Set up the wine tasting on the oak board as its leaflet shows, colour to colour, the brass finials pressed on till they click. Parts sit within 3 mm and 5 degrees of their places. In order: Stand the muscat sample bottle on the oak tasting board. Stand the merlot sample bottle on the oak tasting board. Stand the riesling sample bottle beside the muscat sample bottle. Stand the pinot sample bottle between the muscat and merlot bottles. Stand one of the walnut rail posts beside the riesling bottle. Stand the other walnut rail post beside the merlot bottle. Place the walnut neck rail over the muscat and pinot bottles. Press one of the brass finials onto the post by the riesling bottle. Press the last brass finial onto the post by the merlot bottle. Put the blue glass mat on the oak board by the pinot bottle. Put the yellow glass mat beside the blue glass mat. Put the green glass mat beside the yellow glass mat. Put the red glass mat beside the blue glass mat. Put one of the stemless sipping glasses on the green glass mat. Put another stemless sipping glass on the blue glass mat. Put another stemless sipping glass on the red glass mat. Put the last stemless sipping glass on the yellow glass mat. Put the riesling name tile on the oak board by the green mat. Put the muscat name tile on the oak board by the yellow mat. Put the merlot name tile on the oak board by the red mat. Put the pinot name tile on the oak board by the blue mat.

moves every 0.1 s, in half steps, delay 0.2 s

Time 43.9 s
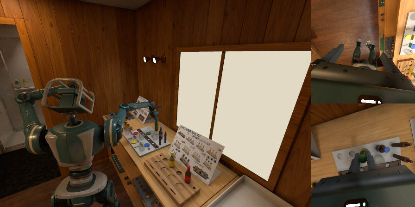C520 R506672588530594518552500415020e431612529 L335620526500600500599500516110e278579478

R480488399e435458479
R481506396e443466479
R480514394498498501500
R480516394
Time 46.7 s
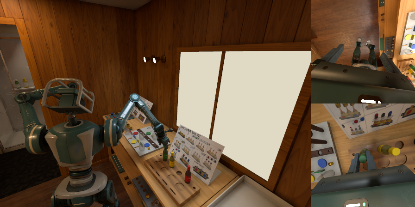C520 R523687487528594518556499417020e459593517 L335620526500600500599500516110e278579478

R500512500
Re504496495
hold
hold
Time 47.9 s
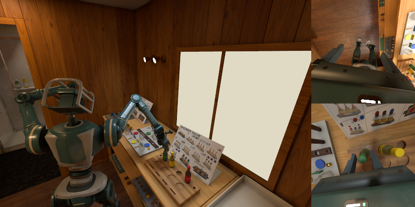C520 R523688487528594518556499417040e460593517 L335620526500600500599500516110e278579478

R497420531
R495432558
R494458584
R493484598500502500500
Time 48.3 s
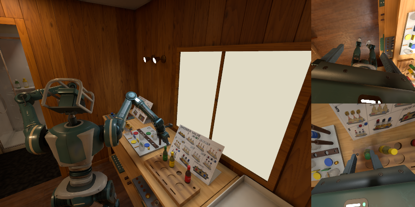C520 R522674494528594518556499417040e449587518 L335620526500600500599500516110e278579478

R492502605
R492510605e461524517
R491510603503502501500
R491510603
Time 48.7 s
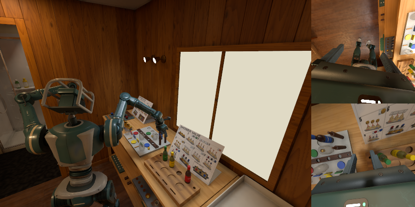C520 R521673516529594517555499416040e437592522 L335620526500600500599500515110e278579478

R492510605
R492510605
R491510603e489534513
R491510603502502499500e495534512
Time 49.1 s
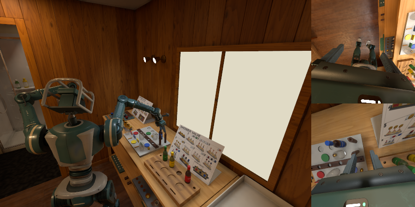C520 R520675539529594518554500416040e432600526 L335620526500600500599500516110e278579478

R493510602e502538512
R492514601e509540511
R495518594e515542510
R496524566500502500500e516536507
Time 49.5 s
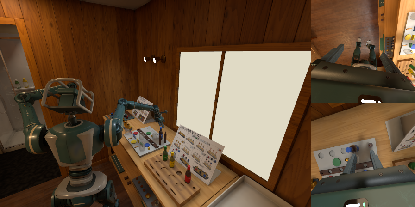C520 R518678562530594518553500415040e432608528 L335620526500600500599500516110e278579478

R498524538
R500514516502500499500
hold
hold
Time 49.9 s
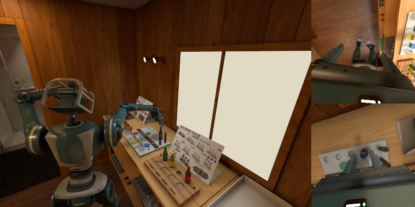C520 R518682572530594518552500415040e435615530 L335620526500600500599500516110e278579478

R500512500
R500526500
R500540500
R500546500
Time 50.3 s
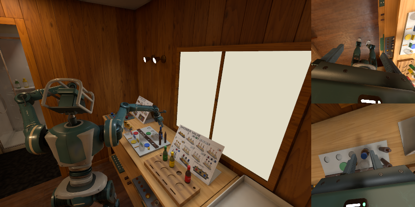C520 R518685572530594518553500415040e435616530 L335620526500600500599500516110e278579478

R500538500
R500524500
R498512501
hold
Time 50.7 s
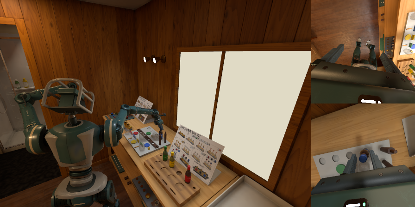C520 R518692572530594518553500415040e436621530 L335620526500600500599500516110e278579478

hold
hold
R500500500500500500460
hold
hold
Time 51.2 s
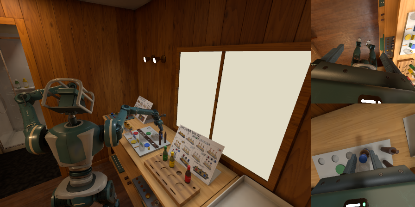C520 R518693572530594518553500415036e436621530 L335620526500600500599500516110e278579478

hold
hold
hold
R500494500
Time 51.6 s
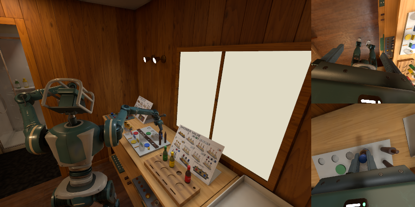C520 R518693572530594518553500415020e436621530 L335620526500600500599500516110e278579478

R500486500
R500470500
R500454500e495470496
R502452499
R502462499
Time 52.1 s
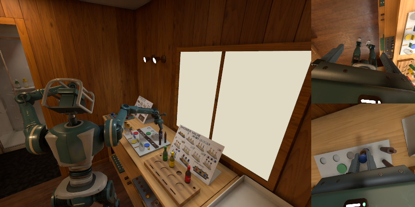C520 R518687572530594518553500415020e435618530 L335620526500600500599500516110e278579478

R500478500
hold
hold
hold
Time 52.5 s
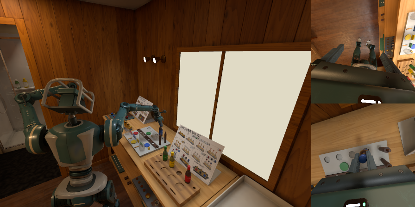C520 R518682572530594518553500415020e435615530 L335620526500600500599500516110e278579478

R500480500
R499456498
R501426497
R502404492e498450488
R506398474e496442484
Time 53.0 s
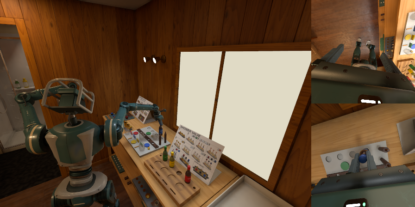C520 R518676572530594518553500415020e434611529 L335620526500600500599500516110e278579478

R512408452e495444482
R519434428e494448481
R524458407e496452480
R525478397500498500500e501458481
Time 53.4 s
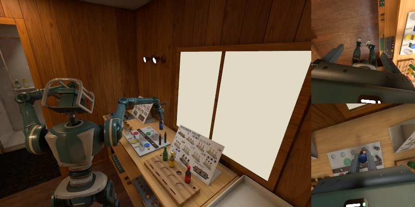C520 R520656564530594519553500415020e433599525 L335620526500600500599500516110e278579478

R527488396e508462482
R528492395e517464481
R528492393e522464478
R528490393e528464476
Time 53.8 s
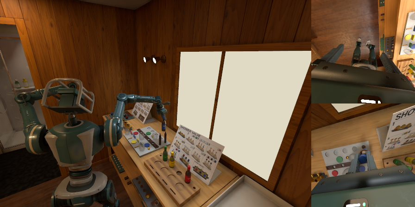C520 R525652542530594519554500416020e435590521 L335620526500600500599500516110e278579478

R528492393e532466475
R528492393500498500500e538466474
R526492394e543466469
R526492394e545468466
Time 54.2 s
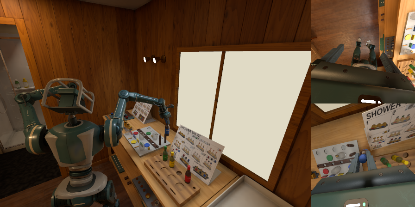C520 R531650518529594519554500416020e442582515 L335620526500600500599500516110e278579478

R528492393e549472464
R528490393e551474460
R528490393e554474456
R526492394e556478453
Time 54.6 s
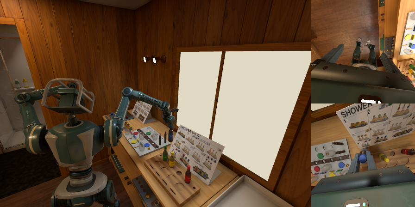C520 R536648495529594519555500416020e453575507 L335620526500600500599500516110e278579478

R526494394e557482450
R528496393499498498500e558486447
R527502396e560492444
R523528405e561502445
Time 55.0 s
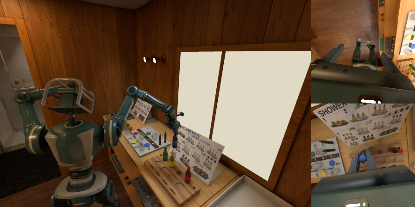C520 R542647472528594519555500416020e465571496 L335620526500600500599500516110e278578478

R520558420e565522461
R514582451e564538483
R508598477e553538489
R502606495e547544494
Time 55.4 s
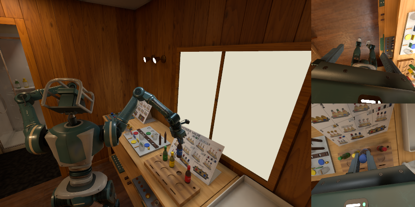C520 R546656453529594519556500417020e479575487 L335620526501600500599499516110e278579478

R498602501e544550501
R498578501
R500550500
R500524500
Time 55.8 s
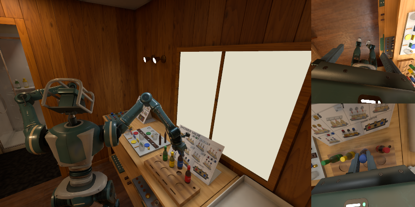C520 R547678451529594519556500417020e489584486 L335620526500600500599500516110e278579478

hold
hold
hold
hold
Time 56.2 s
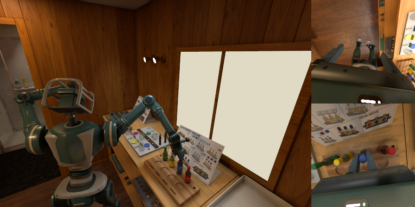C520 R547683451528594519556500417020e490586485 L335620526500600500599500516110e278579478

R498506501
R497512504499500503500
R497516504
R499514503
R498514501
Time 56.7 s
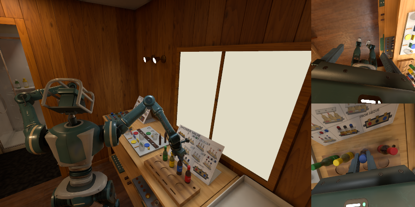C520 R546685452527594518556500417020e491587485 L335620526500600500599500516110e278579478

R499516498
R500518500
R500514500
R498508501
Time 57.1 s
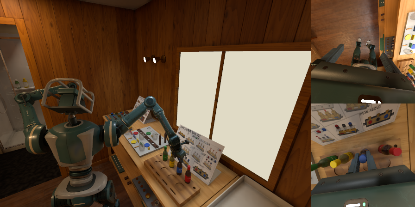C520 R546689452527594518556500417020e492588484 L335620526500600500599500516110e278579478

hold
hold
R500500500
R500502500500500500518
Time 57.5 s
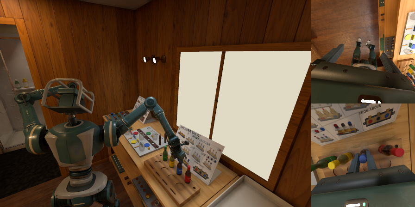C520 R546690452528594518556500417020e493589484 L335620526500600500599500516110e278579478

hold
hold
hold
R500496500
R500482500
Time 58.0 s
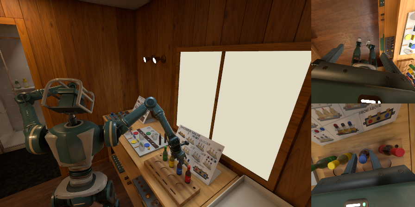C520 R546691452528594518556500417038e493589484 L335620526500600500599500516110e278579478

R499464503
R496438514
R495420528
R491428553499500503500
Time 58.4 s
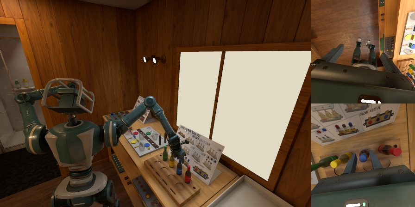C520 R546685452528594518555500417038e489585487 L335620526500600500599500516110e278579478

R485448577e438474546
R483472592499500503500e439482547
R480488600e442494548
R481498602499500503500e445502549
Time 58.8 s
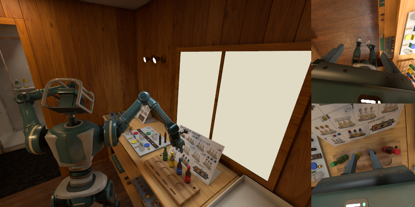C520 R544671465527595518555500417038e476580497 L335620526500600500599500516110e278579478

R481500602499502503500e447508545
R481500602e449512544
R481500602499500503500e450516542
R481502602e453520540
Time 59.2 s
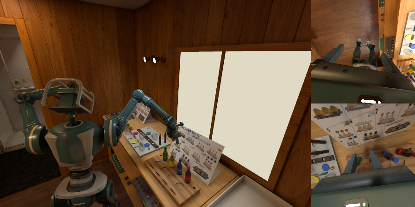C520 R540670488526595517554500416038e464581507 L335620526500600500599500516110e278579478

R480504600e454522537
R480506600499502503500e458526535
R481508602e463530532
R481512602e466534530
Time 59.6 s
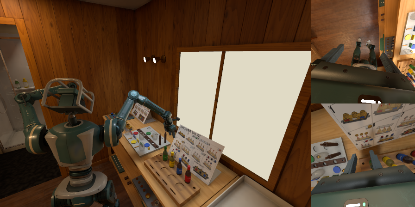C520 R536671510525595516554500416038e454587516 L335620526500600500599500515110e278579478

R480518600498500501500e472538527
R481524598
R483528597501500502500
R483534592501502502500
